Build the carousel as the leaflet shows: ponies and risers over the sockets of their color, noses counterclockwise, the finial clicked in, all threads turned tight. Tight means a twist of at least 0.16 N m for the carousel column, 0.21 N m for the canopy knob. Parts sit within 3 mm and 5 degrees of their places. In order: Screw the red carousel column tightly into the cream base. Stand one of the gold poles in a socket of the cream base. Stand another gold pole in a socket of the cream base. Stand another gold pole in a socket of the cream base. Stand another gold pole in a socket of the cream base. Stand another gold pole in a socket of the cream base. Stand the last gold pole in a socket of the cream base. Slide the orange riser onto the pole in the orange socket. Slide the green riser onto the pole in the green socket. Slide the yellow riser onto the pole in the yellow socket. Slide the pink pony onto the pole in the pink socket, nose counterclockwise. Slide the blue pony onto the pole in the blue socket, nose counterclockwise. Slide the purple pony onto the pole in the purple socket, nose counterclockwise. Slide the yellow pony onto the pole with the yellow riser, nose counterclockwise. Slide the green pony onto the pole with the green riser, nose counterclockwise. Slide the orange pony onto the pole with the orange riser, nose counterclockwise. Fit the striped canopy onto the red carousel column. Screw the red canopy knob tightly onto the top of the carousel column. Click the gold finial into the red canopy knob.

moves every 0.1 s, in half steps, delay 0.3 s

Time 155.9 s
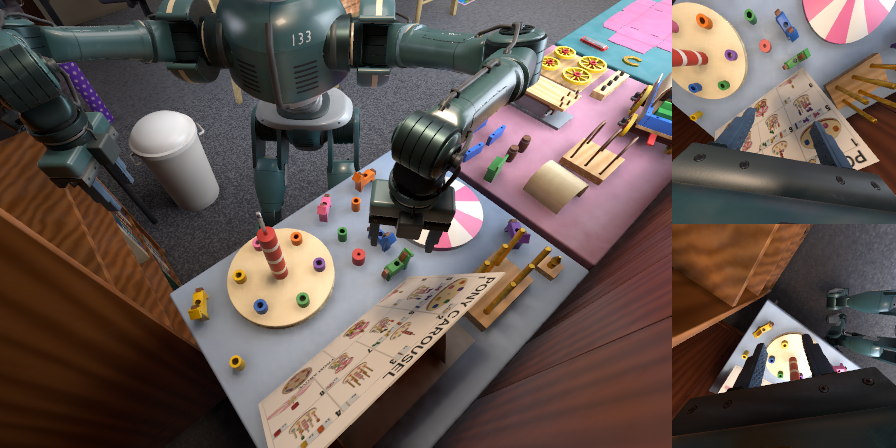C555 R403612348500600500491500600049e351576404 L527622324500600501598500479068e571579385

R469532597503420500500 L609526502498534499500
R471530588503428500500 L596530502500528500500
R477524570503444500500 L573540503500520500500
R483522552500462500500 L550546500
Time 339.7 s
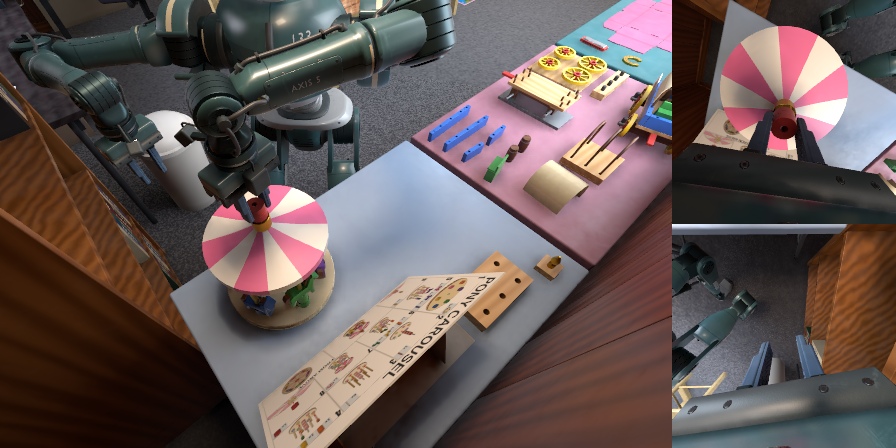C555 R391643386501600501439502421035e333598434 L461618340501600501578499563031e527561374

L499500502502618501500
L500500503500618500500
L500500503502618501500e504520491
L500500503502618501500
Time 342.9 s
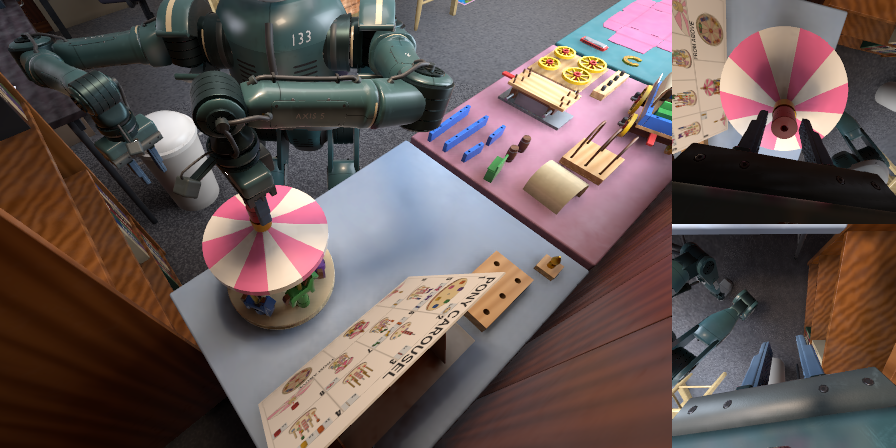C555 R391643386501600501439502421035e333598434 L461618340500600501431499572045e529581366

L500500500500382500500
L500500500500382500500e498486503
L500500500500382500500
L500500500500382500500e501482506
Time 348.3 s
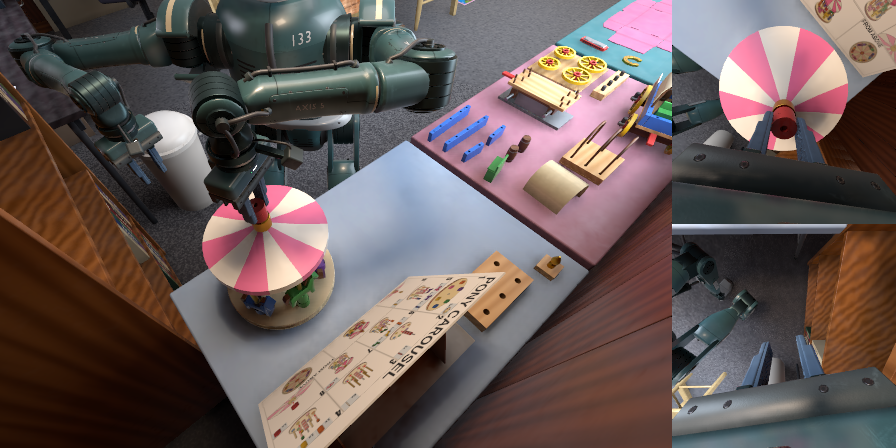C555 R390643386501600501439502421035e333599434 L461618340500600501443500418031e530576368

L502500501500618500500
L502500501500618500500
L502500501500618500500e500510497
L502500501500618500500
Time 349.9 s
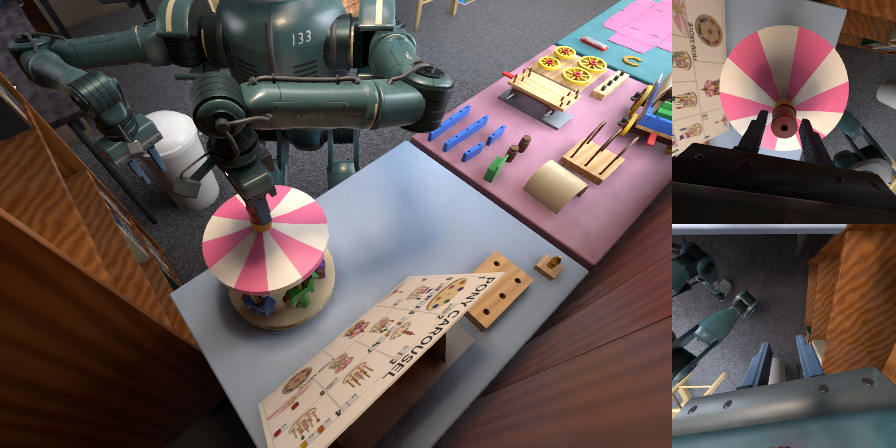C555 R391643386501600501439502421035e333598434 L461618340500600501441499581045e529582366

L500498500500388500500
L500500500500382500500e502486504
L500500500500382500500
L500500500500382500500
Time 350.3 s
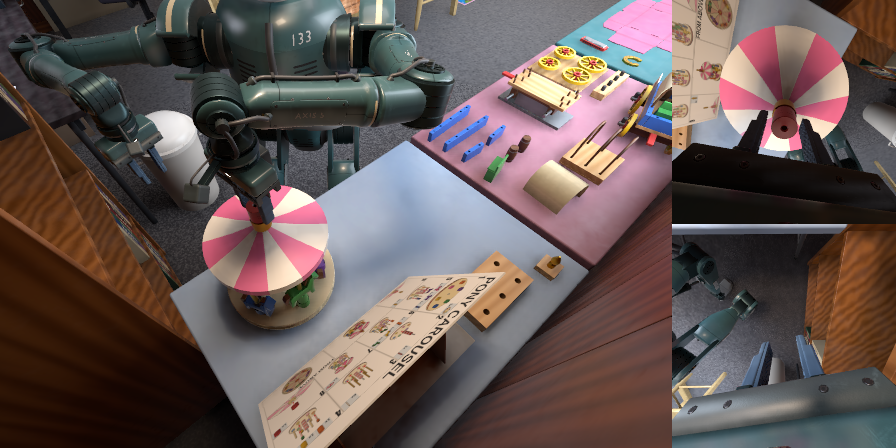C555 R391643386501600501439502421035e333598434 L461618340500600501413500549045e529580366

L500500500500382500500e498486503
L500500500500382500500
L500498500500382500500e501482506
L500500500500382500500
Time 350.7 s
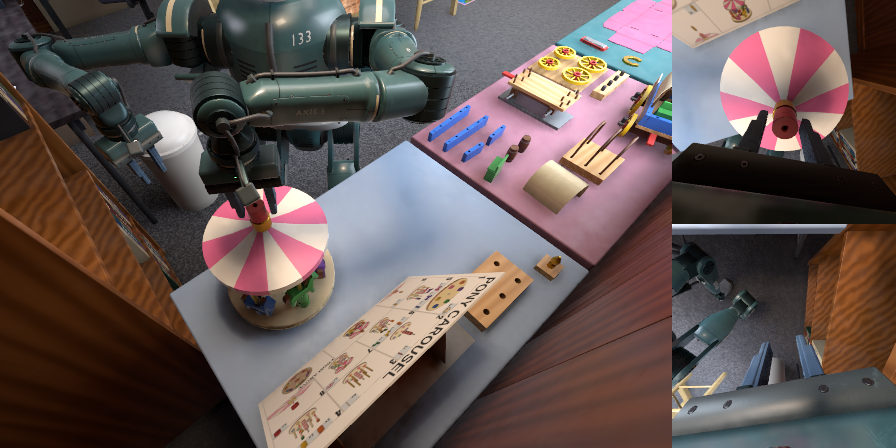C555 R391643386501600501439502421035e333599434 L461618340500600501405500467045e530577367

L500500500500382500500e498482506
L500500500500382500500
L500500500500382500500
L500500500500384500500e498482506
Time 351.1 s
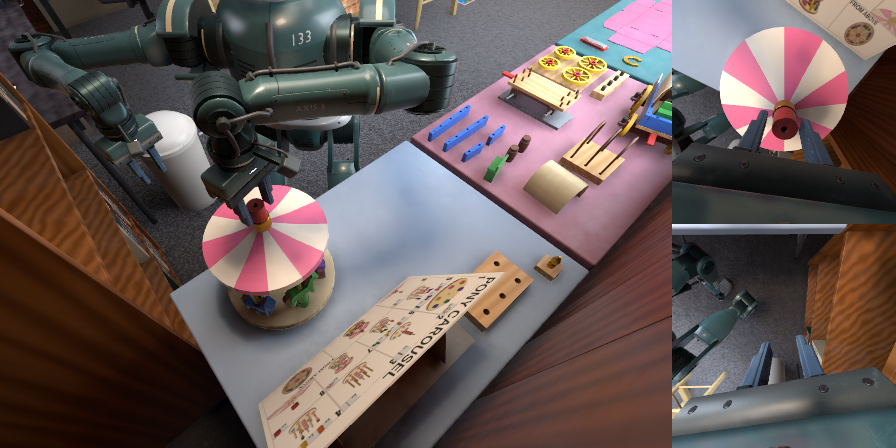C555 R391643386501600501439502421035e333599434 L461618340500600500462500407045e530574368

L500500500502382501500
L500500500502382501500e498478509
L500500500500382500500
L500498500500382500500
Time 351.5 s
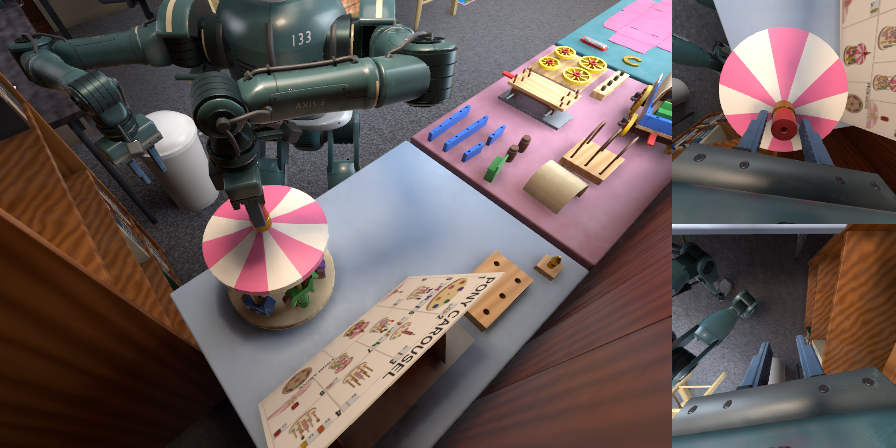C555 R391643386501600501439502421035e333598434 L461618340500600500544500410045e530571370

L499500502500382500500e496480509
L500500500500382500500
L498500499500382500500e494476511
L500500500500382500500
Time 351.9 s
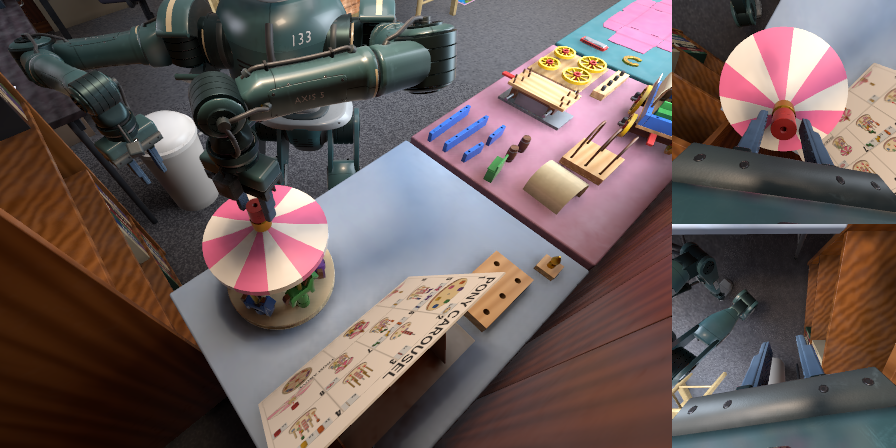C555 R391643386501600501439502421035e333599434 L461618340500600501597500474045e529567371

L500500500500382500500e493476512
L500500500500384500500
L500500500500384500500e492474514
L500500500500382500500
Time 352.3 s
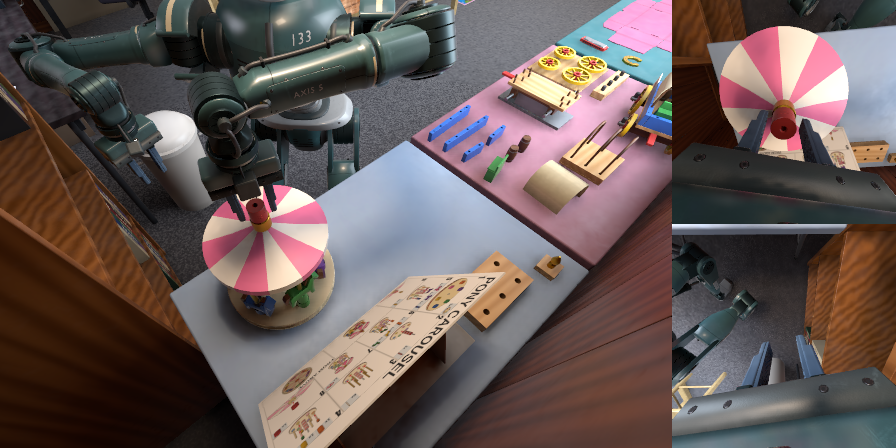C555 R391643386501600501439502421035e333598434 L461618340500600501589499546045e528563373

L500500500500382500500
L500500500500390500460e490476517
L500500500500430500460
L500498500500472500460
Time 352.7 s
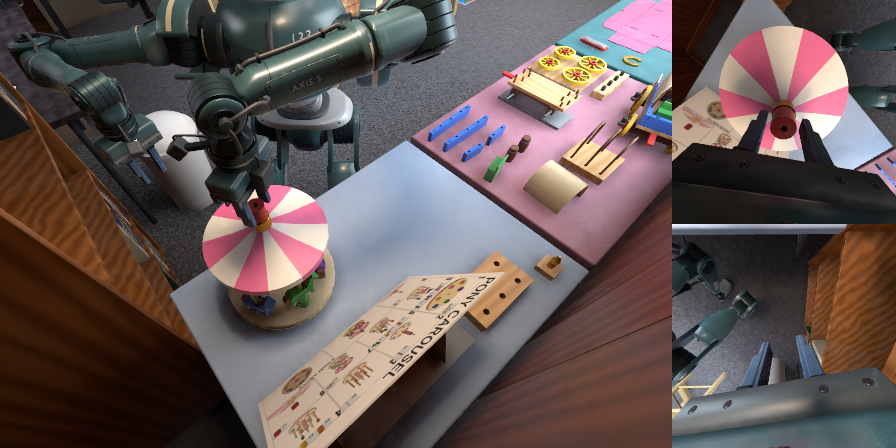C555 R391643386501600501439502421035e333598434 L461618340500600501514499599045e526557376

L500500500500496500466
hold
hold
hold
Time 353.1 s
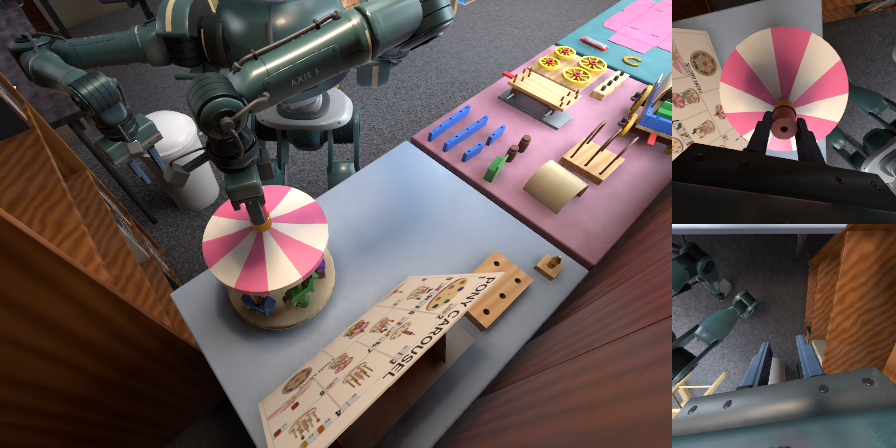C555 R391643386501600501439502421035e333598434 L461618340500600501472499596031e525555378

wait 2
L500500500500548500500
L500500500500594500500
L500500500500616500500e511524486
L500500500500616500500
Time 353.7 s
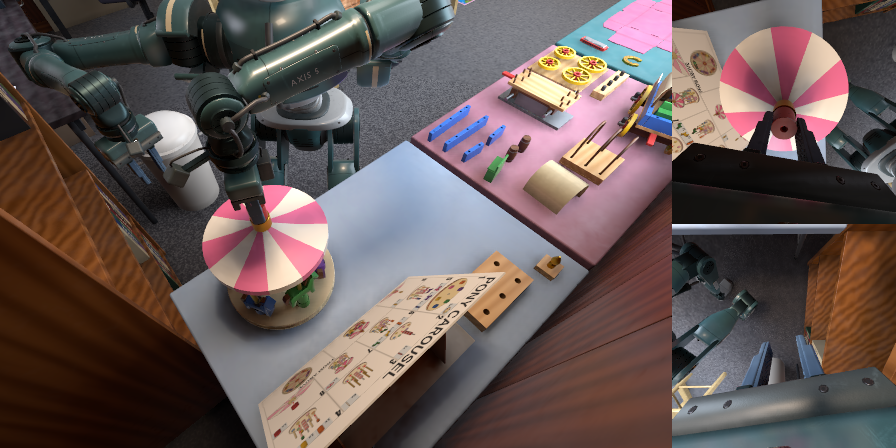C555 R391643386501600501439502421035e333598434 L461618340500600501475499597031e525555378

L500500500500618500500e508520489
L500500500500618500500
L499500502500618500500
L500500500502618501500e507524488
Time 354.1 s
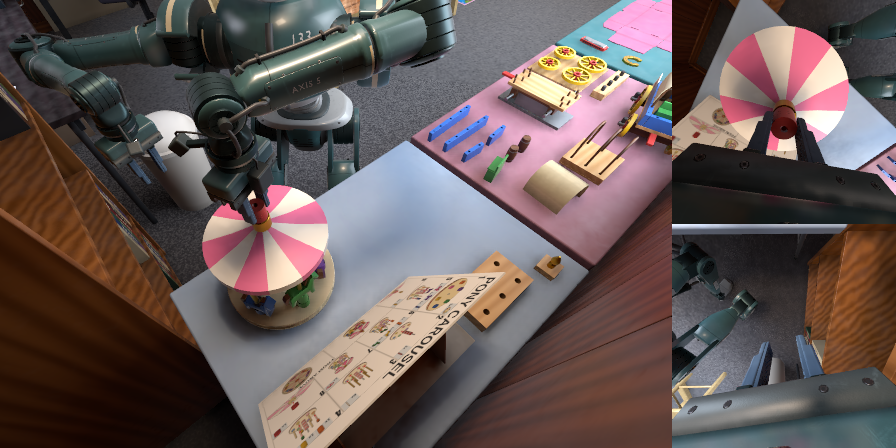C555 R391643386501600501439502421035e333598434 L461618340501600501562499578031e527561374

L500500500502618501500
L499500502500618500500
L499500502500618500500e503518492
L500500500502618501500
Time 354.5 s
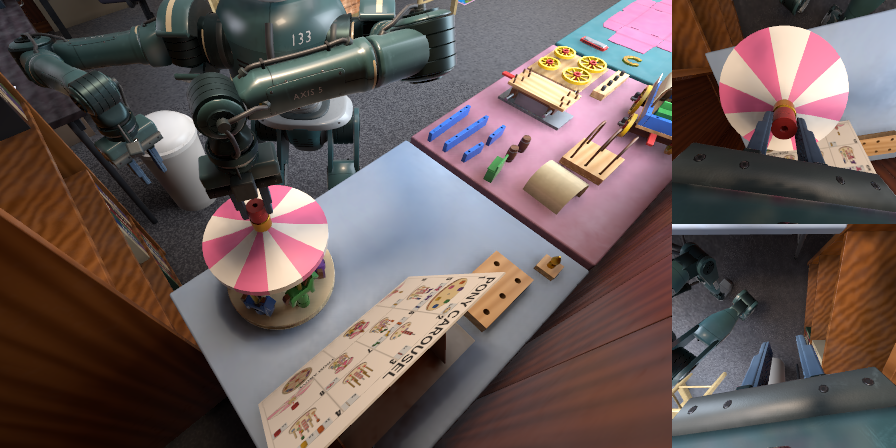C555 R391643386501600501439502421035e333598434 L461618340500600501600500505031e529566372

L499500502502618501500
L499500502500618500500e502514494
L499500502500618500500
L502500501502618501500
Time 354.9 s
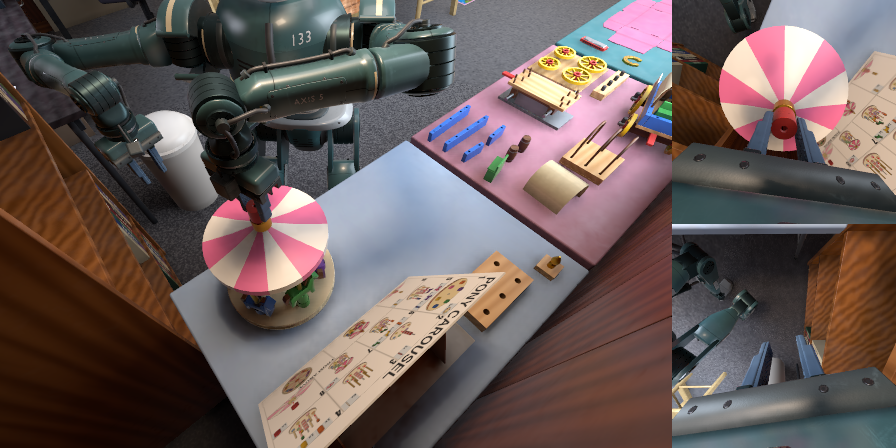C555 R391643386501600501439502421035e333599434 L461618340500600501570500428031e529570370

L502500501502618501500e500516493
L500500503500618500500
L500500503500618500500
L502500501500618500500
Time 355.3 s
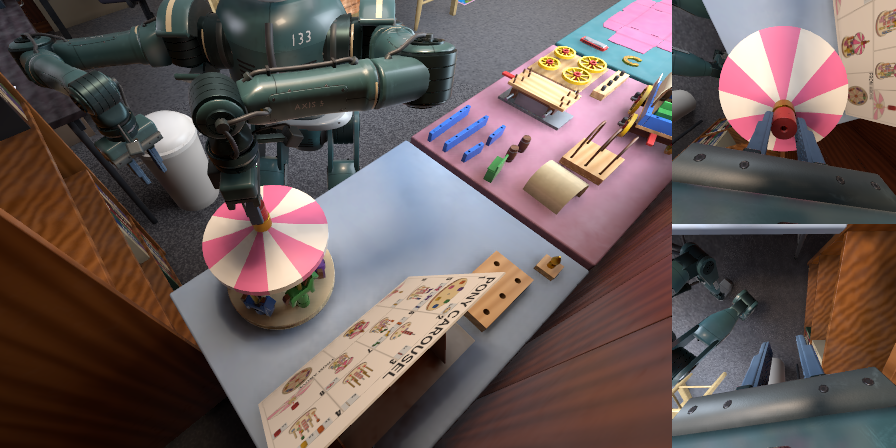C555 R391643386501600501439502421035e333598434 L461618340500600500492500400031e530573368

L502500501500618500500e496512495
L502500501500618500500
L502500501500618500500
L502500501500618500500e498510496
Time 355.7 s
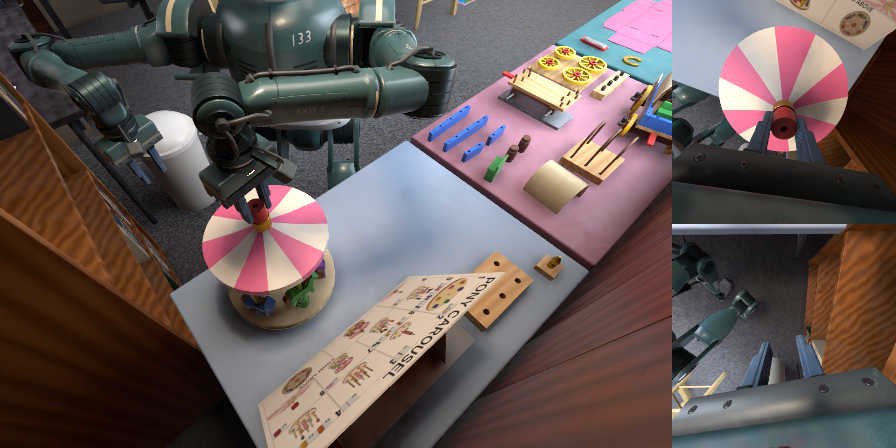C555 R390643386501600501439502421035e333598434 L461618340500600500420500440031e530577367

L502500501500618500500
L502500501500618500500
L502500501500618500500e500510497
L502500501500610500500
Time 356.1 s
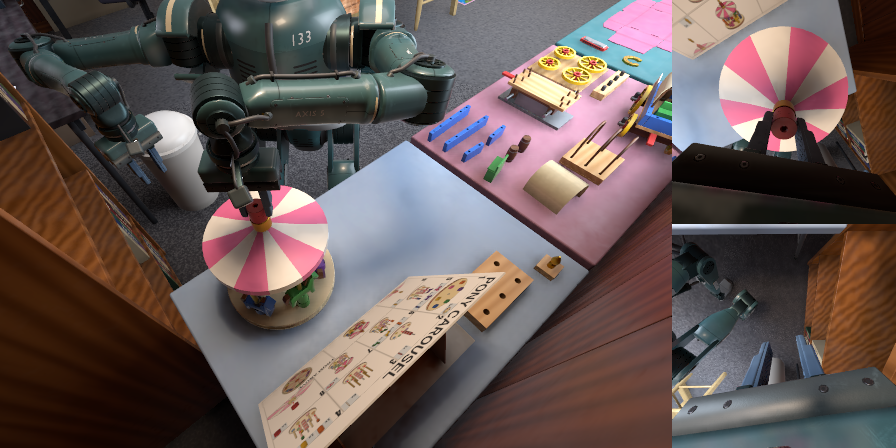C555 R390643386501600501439502421035e333598434 L461618340500600501402500520031e529580366

L502500501500572500500
hold
hold
hold
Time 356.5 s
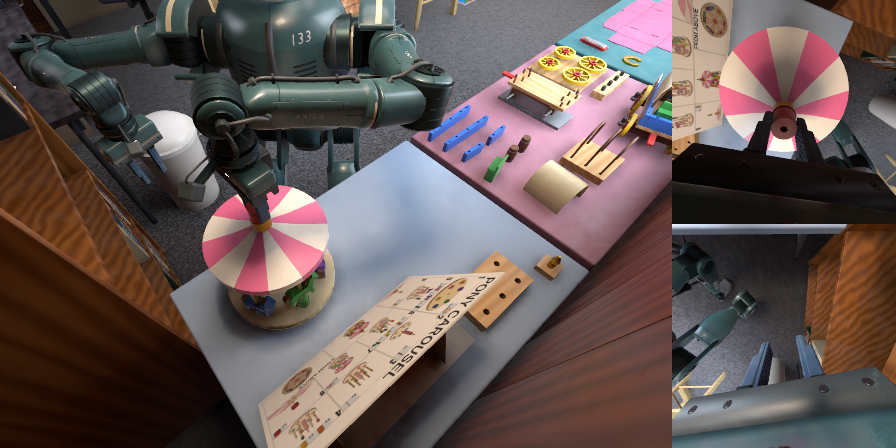C555 R390643386501600501439502421035e333598434 L461619340500600501439499580031e529582366

L502500501500500500514
hold
hold
hold
L498500499500472500500
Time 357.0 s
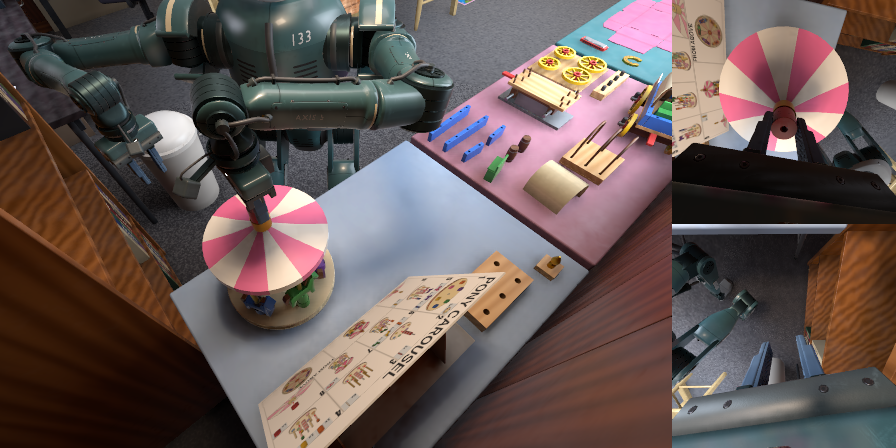C555 R391643386501600501439502421035e333598434 L461618340500600501441499581038e529582366

L500500500500426500500e500490503
L500500500500392500500
L500498500500380500500
L500500500500378500500e500486503
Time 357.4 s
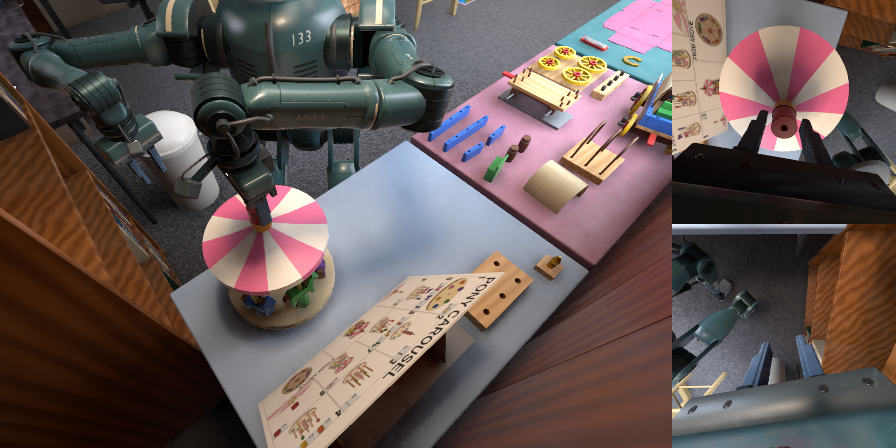C555 R391643386501600501439502421035e333598434 L461619340500600501431499572045e529581366

L500500500500378500500
L500500500500378500500e501482506
L498500499500378500500
L500500500500378500500
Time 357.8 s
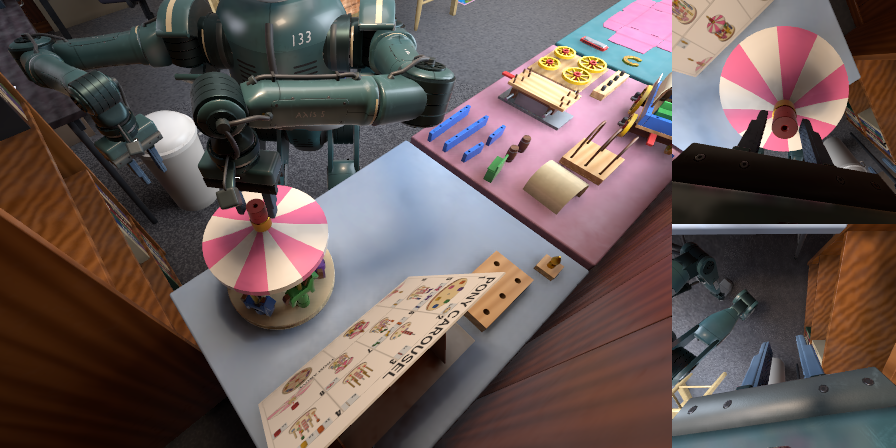C555 R391643386501600501439502421035e333598434 L461619340500600501400500495045e530579367

L500500500500380500500e499484504
L500500500502380501500
L500500500502378501500e501482506
L500500500500378500500
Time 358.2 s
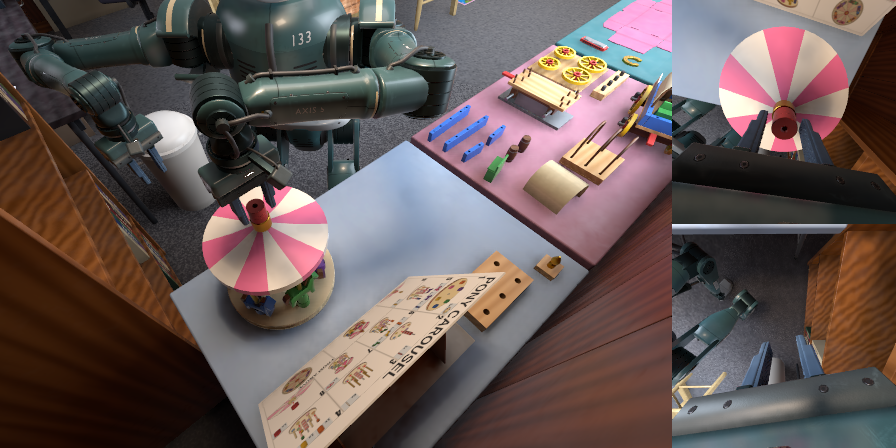C555 R391643386501600501439502421035e333599434 L461619340500600500440500420045e530576368

L500498500500378500500e498482506
L500500500500378500500
L500500500500378500500e498478509
L500500500500378500500
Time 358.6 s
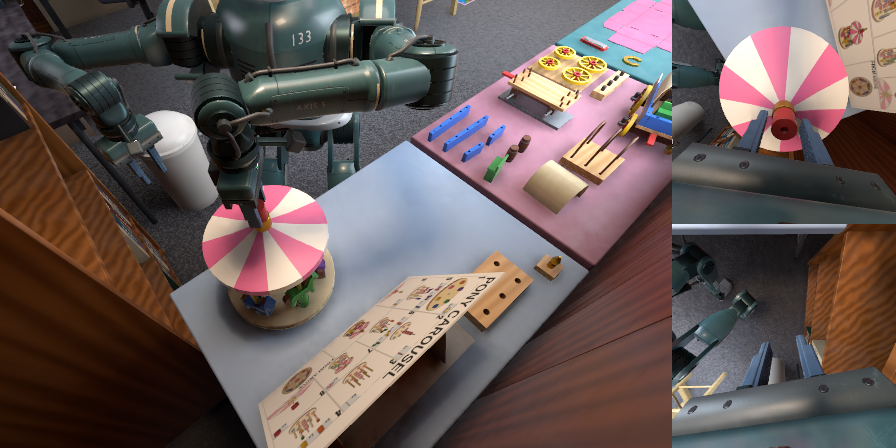C555 R391643386501600501439502421035e333598434 L461619340500600500522500403045e530572369

L500498500500378500500e496476509
L500500500502404501460
L500500500500452500460
L500500500500486500460
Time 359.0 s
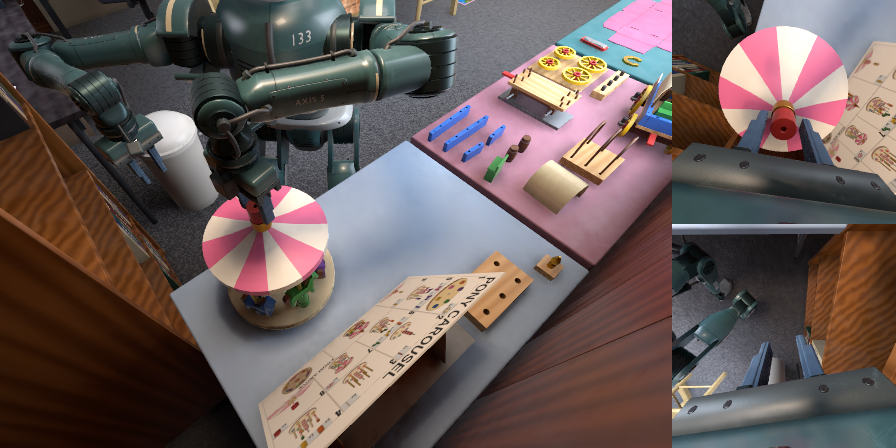C555 R391643386501600501439502421035e333598434 L461618340500600500584500446045e529569370

L500500500
hold
hold
hold
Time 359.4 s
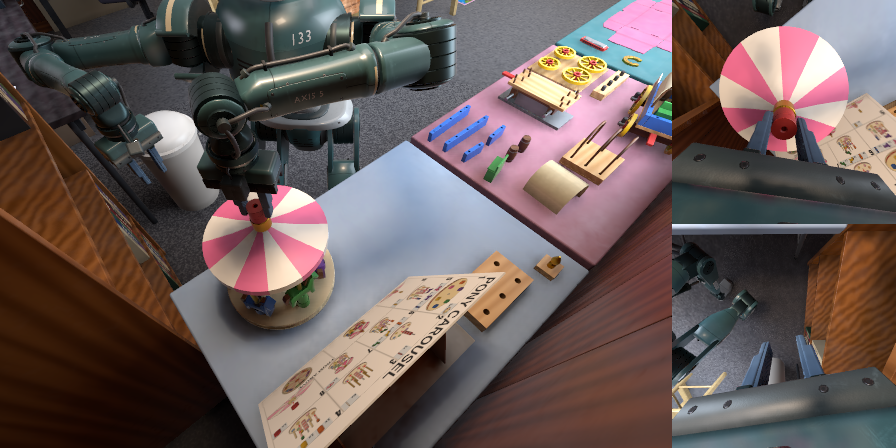C555 R391643386501600501439502421035e333598434 L461618340500600501599500486031e529567371

hold
L500500500500546500500
L500500500500594500500e502514494
L500500500500614500500
L500500500500616500500
L501500498500616500500e502518494
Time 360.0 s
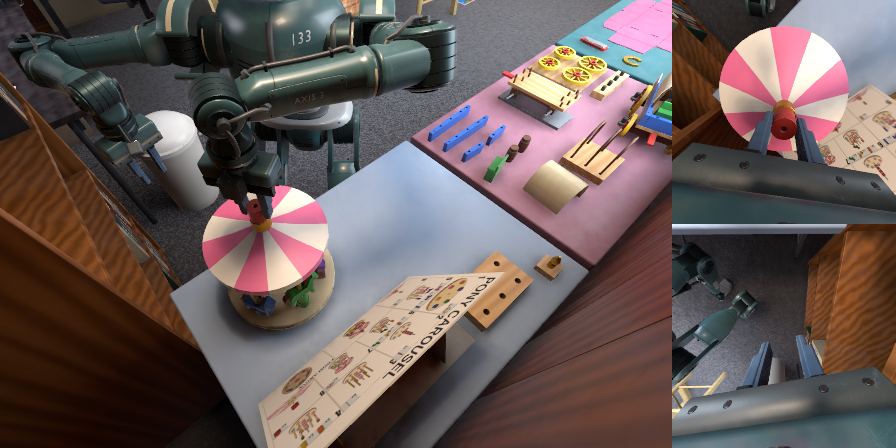C555 R391643386501600501439502421035e333598434 L461618340500600501594500466031e529568371

L501500498500616500500
L500500500500616500500
L500500500500616500500e499514494
L500500500500616500500
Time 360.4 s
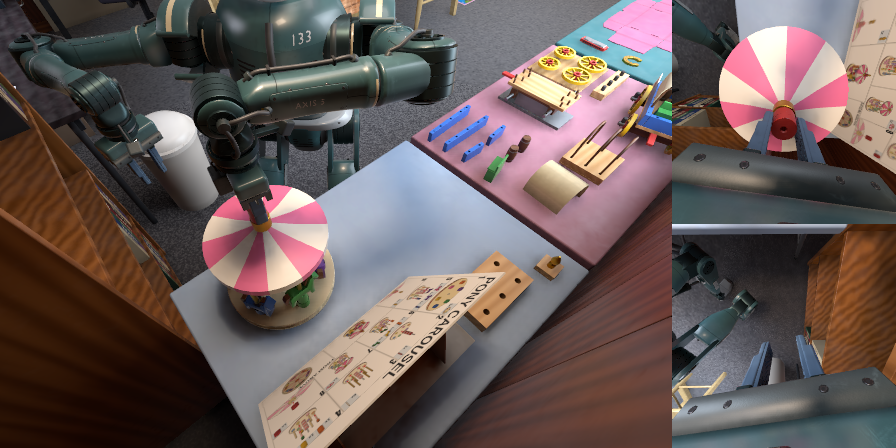C555 R390643386501600501439502421035e333599434 L461619340500600501528501404031e530573369

L500500500500616500500
L500500500500616500500e496510495
L500500500500616500500
L500500500500616500500
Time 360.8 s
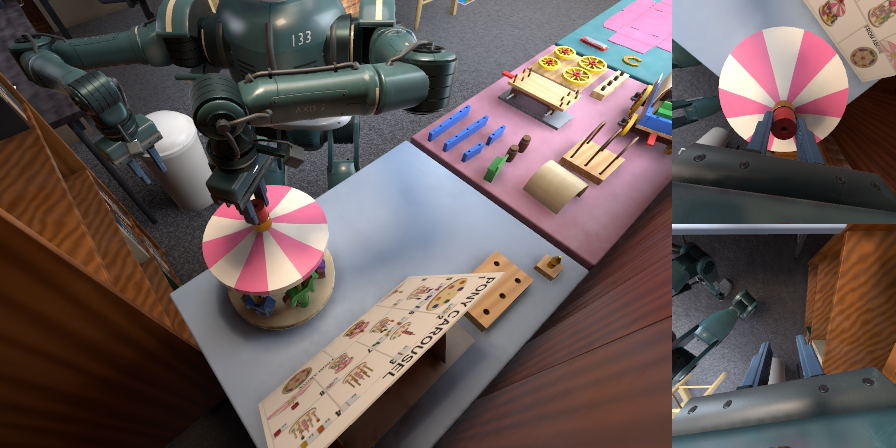C555 R391643386501600501439502421035e333599434 L461619340500600501448501415031e530576368

L500500500500618500500e498512496
L499500502500618500500
L500500503500612500500
L500500503500582500500
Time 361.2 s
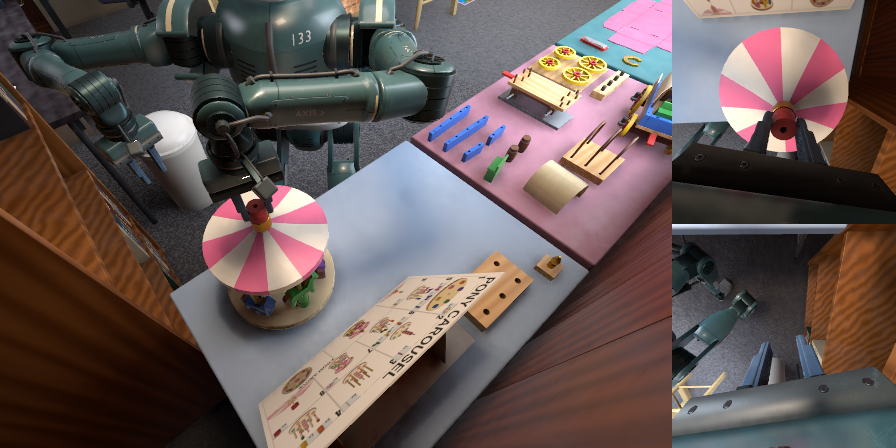C555 R391643386501600501439502421035e333598434 L461619339500600501402500480031e529579367

L500500500500548500500
L500500500500522500500
hold
hold
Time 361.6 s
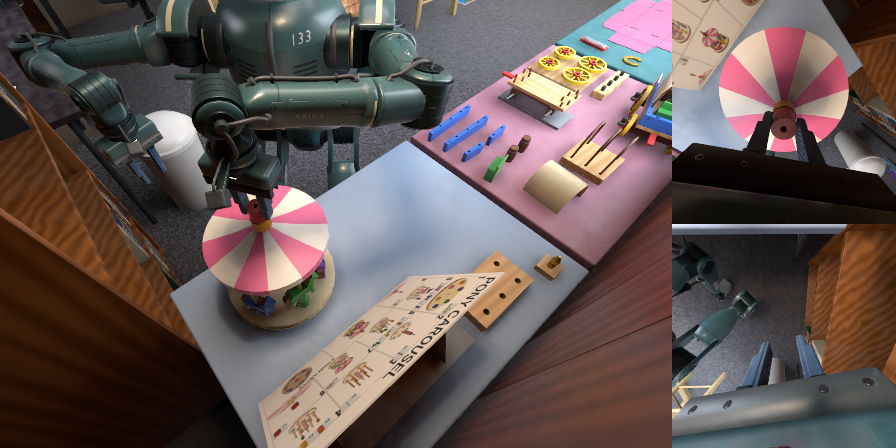C555 R391643386501600501439502421035e333598434 L461619340500600501407500537031e529581366

L502500501500502500514
hold
L500500500
hold
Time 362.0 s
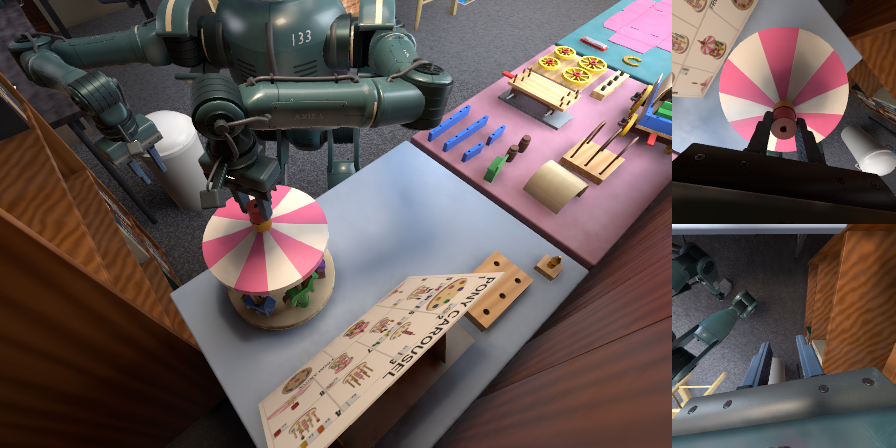C555 R391643386501600501439502421035e333598434 L461619340500600501408500540037e529581366

hold
hold
L500486500e499486504
L500470500e497474508
L504450498500498500500e498458513
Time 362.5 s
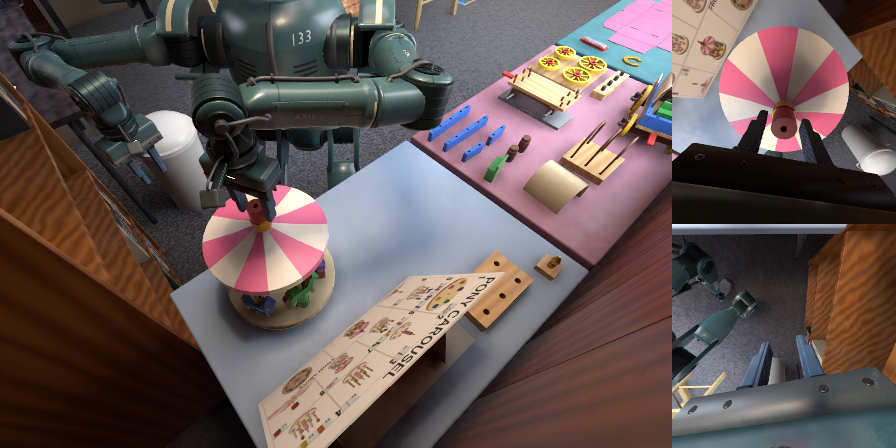C555 R391643386501600501439502421035e333598434 L461619340500600501409500541045e529581366

L514442495500494500495e501454516
L542454487500484500500e525470514
L572480477500474500500e553492510
L598508469500464500500e576508509
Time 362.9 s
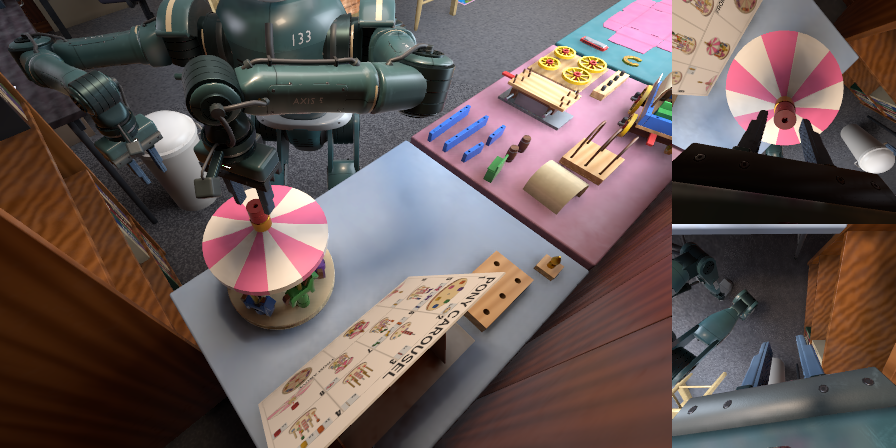C555 R390643386501600501439502421035e333598434 L462610339500600501408500539044e529573368

L612526467500458500500e588518513
L620536467500456500500e591524519
L622536471500456500500e588524523
L621536476501456498500e583524530
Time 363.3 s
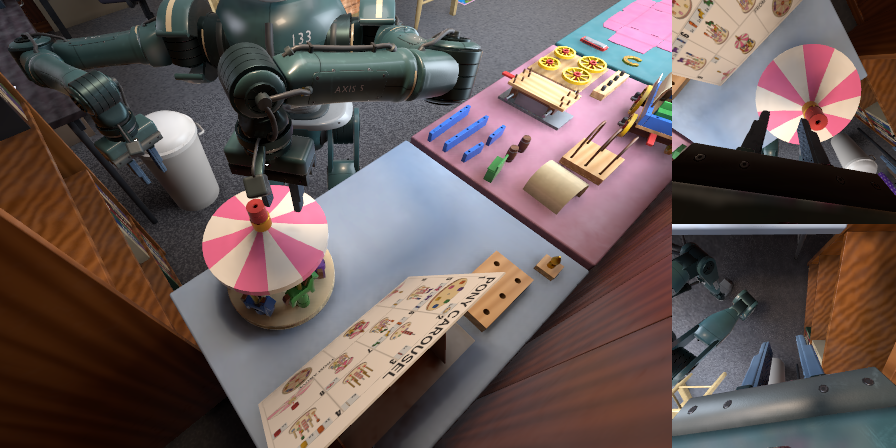C555 R391643386501600501439502421035e333598434 L481609334500600501401500516040e543574371

L621538479501456498500e579524535
L620538483500456500500
L621536486498454499500
L623536490500454497500
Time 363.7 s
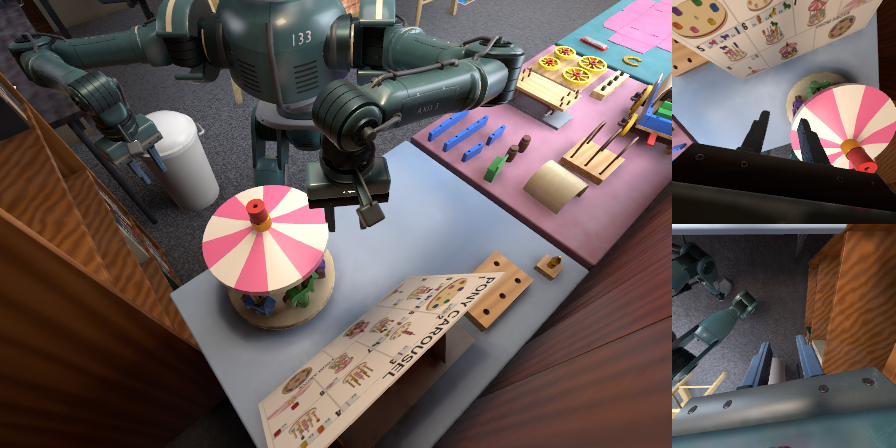C555 R391643386501600501439502421035e333599434 L506617328500600501401500484040e561579377

L622538494501454498500
L624538498500454500500e557522548
L624538501500456500500e551518548
L622536504500456500500e547520550
